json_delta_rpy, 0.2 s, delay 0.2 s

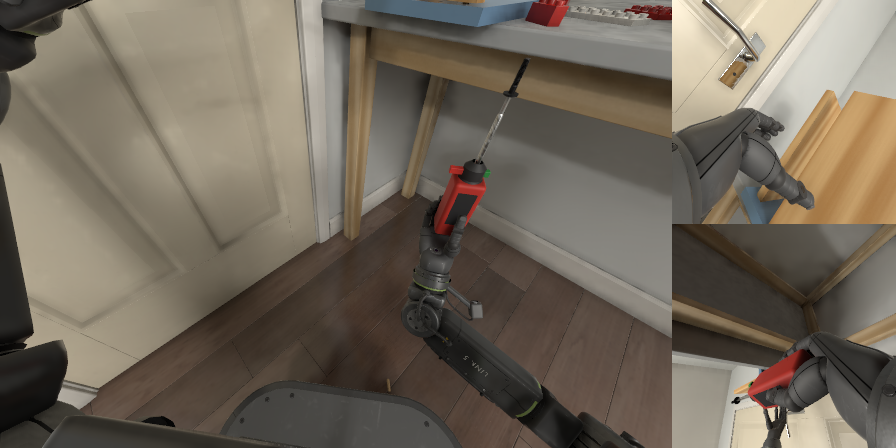R 433 -155 543, 1 2 100, 98 -19 -1, 36, tips 13 18 104, 17 67 106, 2 66 107, -12 65 103, -23 58 92. L 580 19 903, 61 -79 0, -74 -57 -34, 81, tips 13 11 103, 18 -88 105, 3 -90 105, -10 -90 102, -24 -88 86. Base. Camera 131 10 814, 68 8 -73, 12 -99 0

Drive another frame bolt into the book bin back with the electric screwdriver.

{"right": {"grip": 0.26}, "left": {"position": {"x": -0.1, "y": 0.5, "z": -0.1}}}
